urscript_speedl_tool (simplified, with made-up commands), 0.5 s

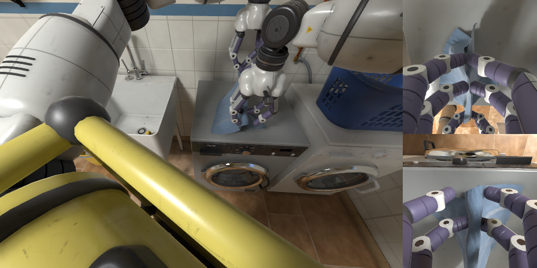R 206 425 443, 0 100 6, -100 0 3, 51, tips 30 -39 235, 29 38 235, -29 13 224, -29 -12 224. L 214 318 701, 0 100 0, 100 0 -3, 0, tips 29 7 234, 29 -18 234, -29 -14 228, -29 12 229. Camera 1396, 0 78 63, 100 0 0

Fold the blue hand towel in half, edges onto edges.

right: speedl(in_tool([-0.005, 0.058, -0.145, -0.01, 0.06, 0.00]), a=5)
right: rq_move(189)
right: set_thumb([0.000, 0.000, 0.000])
right: set_index([0.000, 0.000, 0.000])
right: set_middle([0.000, 0.000, 0.000])
right: set_ring([0.000, 0.000, 0.000])
left: speedl(in_tool([0.031, -0.058, -0.050, 0.00, 0.00, 0.00]), a=5)
left: rq_move(255)
left: set_thumb([0.000, 0.000, 0.000])
left: set_index([0.000, 0.000, 0.000])
left: set_middle([0.000, 0.000, 0.000])
left: set_ring([0.000, 0.000, 0.000])
